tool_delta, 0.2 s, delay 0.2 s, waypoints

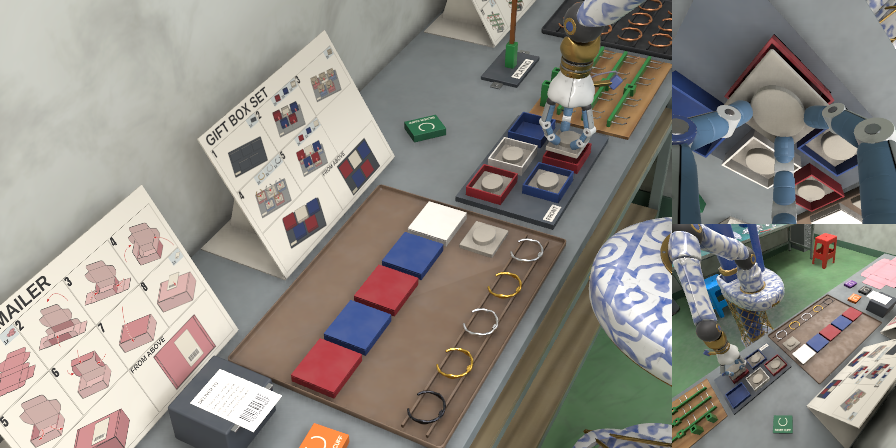R 385 1103 1589, -7 100 -1, -29 -3 -96, 36, tips 0 -38 146, 24 14 146, -11 6 146. Base. Camera 1172, -4 63 77, 100 6 0

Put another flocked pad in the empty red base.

R500500505498496499485t500507498i492496497m509495496 B500500500
